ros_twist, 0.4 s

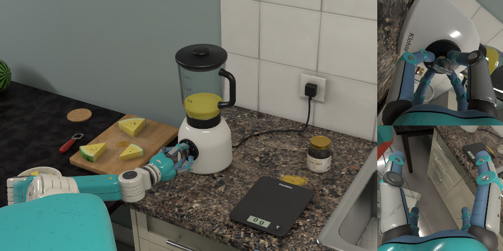R 365 -73 213, -9 86 -51, 90 -15 -41, 126, tips 0 -73 123, 72 0 123, 0 72 123, -72 0 123. L 388 605 82, 81 58 -5, -55 80 26, 33, tips 0 24 123, 21 0 122, 0 -22 122, -25 0 123. Camera 95 -894 1131, 17 83 -53, 97 -23 -5

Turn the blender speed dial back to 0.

right_twist: {linear: {x: 0.000, y: 0.000, z: 0.000}, angular: {x: 0.00, y: 0.00, z: 0.00}}
right_gripper: {position: 0.126}
right_thumb: {thumb_x: 0.000, thumb_y: 0.000, thumb_z: 0.000}
right_index: {index_x: 0.000, index_y: 0.000, index_z: 0.000}
right_middle: {middle_x: 0.000, middle_y: 0.000, middle_z: 0.000}
right_ring: {ring_x: 0.000, ring_y: 0.000, ring_z: 0.000}
left_twist: {linear: {x: -0.111, y: -0.057, z: 0.021}, angular: {x: 0.00, y: 0.00, z: 0.00}}
left_gripper: {position: 0.080}
left_thumb: {thumb_x: 0.000, thumb_y: 0.052, thumb_z: 0.001}
left_index: {index_x: 0.052, index_y: 0.000, index_z: 0.002}
left_middle: {middle_x: 0.000, middle_y: -0.051, middle_z: 0.002}
left_ring: {ring_x: -0.047, ring_y: 0.000, ring_z: 0.001}
